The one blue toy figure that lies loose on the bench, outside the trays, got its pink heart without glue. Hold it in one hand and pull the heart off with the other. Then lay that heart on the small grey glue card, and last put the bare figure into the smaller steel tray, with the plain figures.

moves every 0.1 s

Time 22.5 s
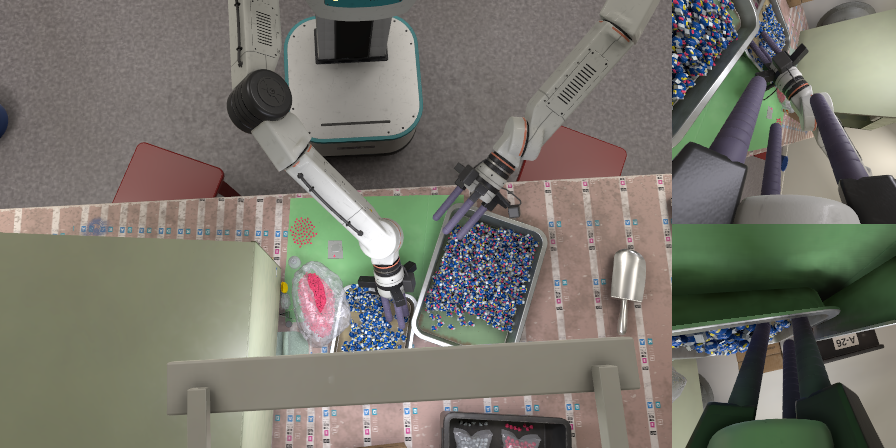C579 R541846253522567429573537558032e463764363 L563805303442541430474409468061e651734420

R500490501
R499483502500500500507
R498477504
R496471508500500500516
R494462514
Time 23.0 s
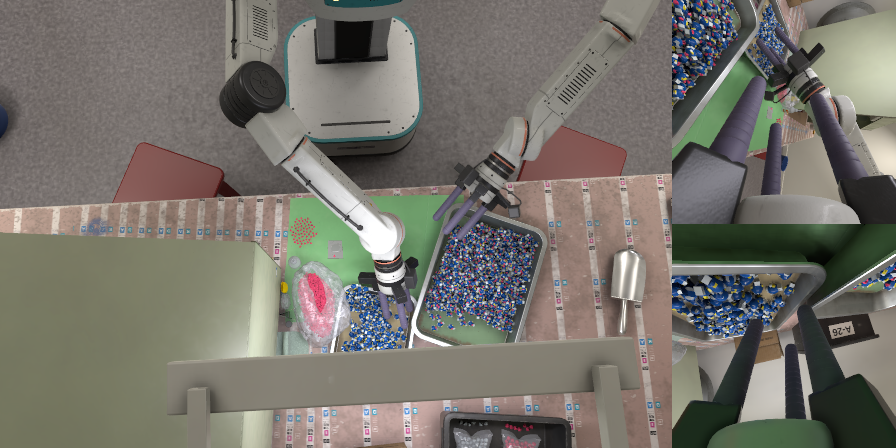C579 R541834255522567429573537558048e460757363 L563805303442541430475409468061e651734420

R493457520500500500508e481471506
R492457524
R492461524500500500504
R493470520
R495480515
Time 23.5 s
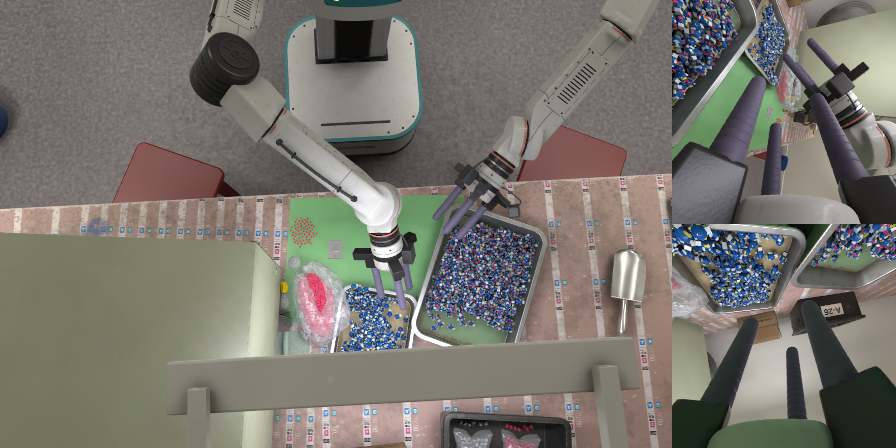C579 R537815266522567429573538558060e450740368 L563805303442541430474409468061e651734420

R497490508
hold
hold
hold
hold
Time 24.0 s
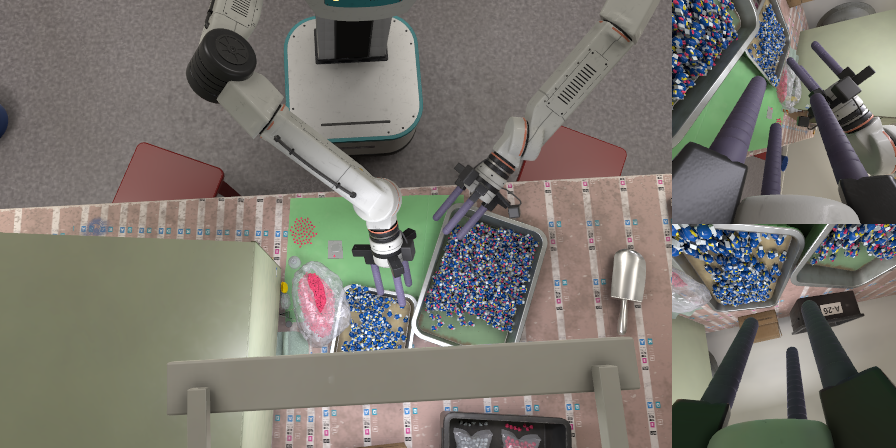C579 R537813267522567429573537558060e449738369 L563805303442541430475409468061e651734420

hold
hold
R498500501
hold
hold
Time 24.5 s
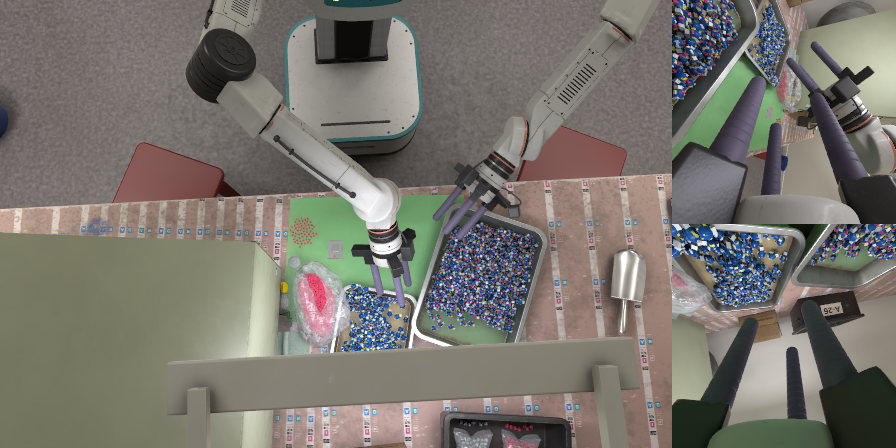C579 R537814267522567429573537558060e448738369 L563805303442541430475409468061e651734420

hold
hold
hold
hold
hold
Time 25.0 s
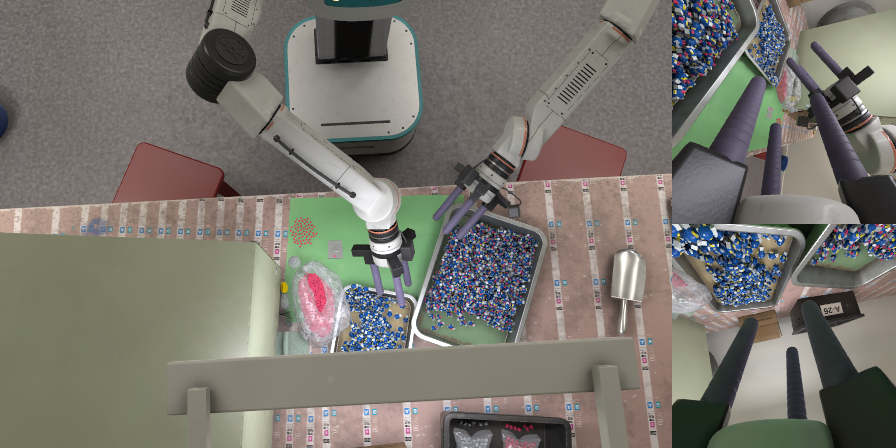C579 R537814267522567429573537558060e448738369 L563805303442541430474409468061e651734420

hold
hold
hold
hold
hold
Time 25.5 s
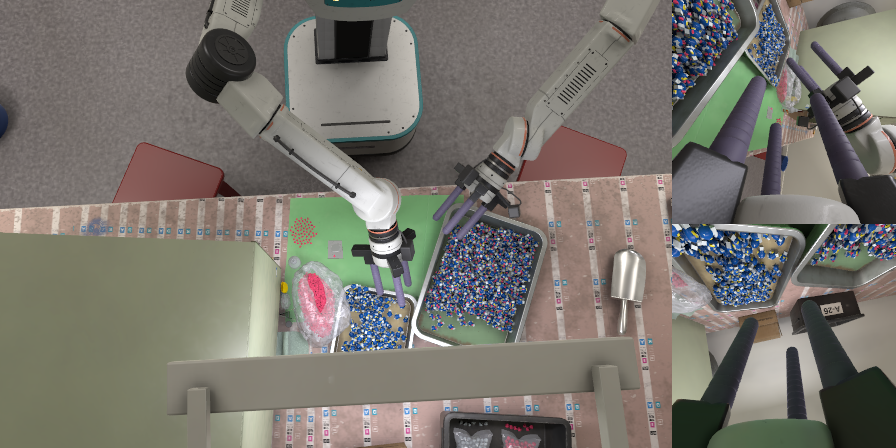C579 R537814267522567429573537558060e448738369 L563805303442541430475409468061e651734420

hold
hold
hold
hold
hold
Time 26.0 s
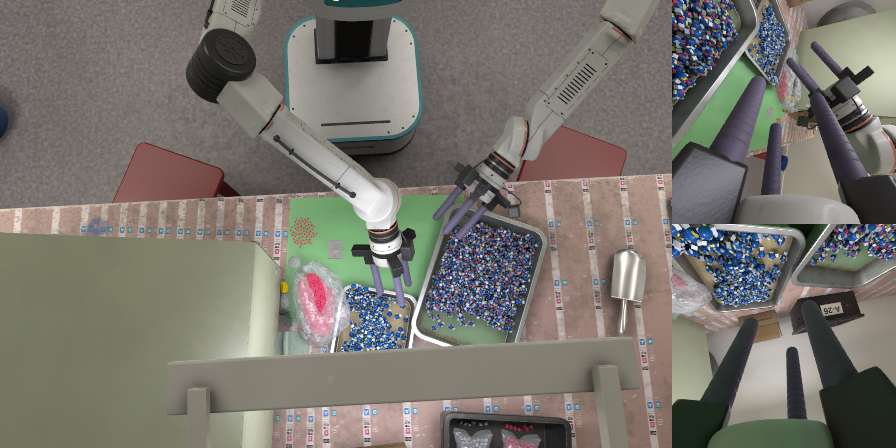C579 R537814267522567429573537558060e448738369 L563805303442541430474409468061e651734420

done
